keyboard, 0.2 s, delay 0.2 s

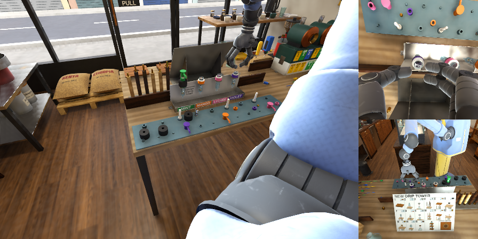R 331 383 889, -4 100 -1, -94 -5 -33, 27, tips 0 -26 159, 15 24 160, -15 24 161. Base. Camera 1374, 0 66 75, 100 0 0

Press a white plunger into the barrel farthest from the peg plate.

> z4 thumb 0 -4 3 index 0 4 4 middle 0 4 3
